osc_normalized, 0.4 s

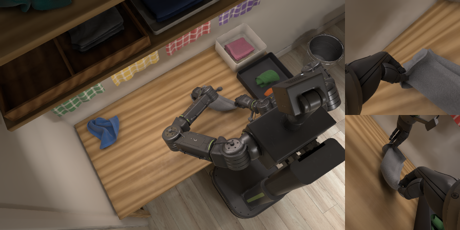R 338 -56 862, 20 5 -98, 95 24 20, 0, tips 14 40 101, 19 48 106, 3 46 104, -11 41 103, -23 43 92. L 492 93 873, -8 -1 -100, -99 -14 9, 0, tips 12 -31 106, 16 -43 106, 4 -44 106, -11 -38 102, -23 -40 92. Base. Camera -59 452 2288, 36 -11 -93, -52 -85 -10

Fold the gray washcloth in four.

[0.200, -0.018, 0.201, 0.000, 0.006, 0.081, 1.00, 0.000, 0.000, 0.000, 0.000, 0.000, 0.000, 0.000, 0.000, 0.000, 0.000, 0.000, 0.000, 0.000, 0.000, 0.000, 0.072, 0.074, 0.144, -0.014, -0.037, -0.313, 1.00, 0.000, 0.000, 0.000, 0.000, 0.000, 0.000, 0.000, 0.000, 0.000, 0.000, 0.000, 0.000, 0.000, 0.000, 0.000, 0.000, 0.000, 0.000]
